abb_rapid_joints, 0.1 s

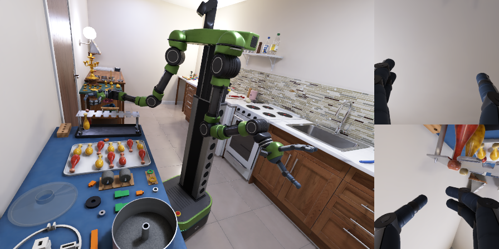R joints 56 16 77 -87 50 -23, 576 -558 223, 83 52 -19, -55 76 -34, 29, tips 0 -24 146, 12 23 146, -12 23 147. L joints 78 -8 131 1 -69 -1, 192 730 342, 22 97 8, 2 8 -100, 126, tips 0 75 145, 12 -74 147, -12 -74 147. Torso joints 674. Base. Camera 864 795 652, -65 -66 -39, -75 65 15
T_ROB_R: MoveAbsJ [55.9,15.6,76.8,-86.6,50.5,-22.9], vmax, fine, tool0;
T_ROB_R: g_MoveTo 29.4;
T_ROB_R: Set_thumb [0.0,-23.7,145.9];
T_ROB_R: Set_index [11.5,22.8,146.1];
T_ROB_R: Set_middle [-11.5,22.8,147.0];
T_ROB_L: MoveAbsJ [78.1,-7.9,131.0,0.6,-68.6,-0.5], vmax, fine, tool0;
T_ROB_L: g_MoveTo 126.1;
T_ROB_L: Set_thumb [0.0,75.2,145.4];
T_ROB_L: Set_index [11.5,-74.1,146.5];
T_ROB_L: Set_middle [-11.5,-74.1,146.5];
Set_torso [674.3];
Set_base [0.0,0.0,0.0];

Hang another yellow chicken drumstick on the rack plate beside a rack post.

T_ROB_R: MoveAbsJ [49.3,6.8,92.6,-88.0,39.6,-28.6], vmax, fine, tool0;
T_ROB_R: g_MoveTo 29.7;
T_ROB_R: Set_thumb [0.0,-23.6,145.9];
T_ROB_R: Set_index [11.5,22.9,146.1];
T_ROB_R: Set_middle [-11.5,22.7,147.0];
T_ROB_L: MoveAbsJ [78.1,-7.9,131.0,0.7,-68.6,-0.6], vmax, fine, tool0;
Set_base [-0.1,-0.1,0.0];
